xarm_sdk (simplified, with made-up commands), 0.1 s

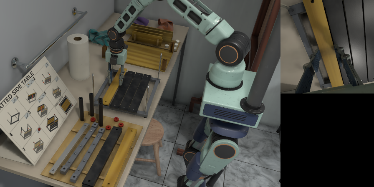R 550 -164 59, 0 0 -100, -100 -1 0, 43. Camera 135 1094 1049, 17 -76 -63, -96 -27 7
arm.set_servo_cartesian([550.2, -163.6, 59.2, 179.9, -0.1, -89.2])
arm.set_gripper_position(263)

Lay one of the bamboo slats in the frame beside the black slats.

arm.set_servo_cartesian([550.2, -163.6, 55.2, 179.9, -0.1, -89.2])
arm.set_gripper_position(228)
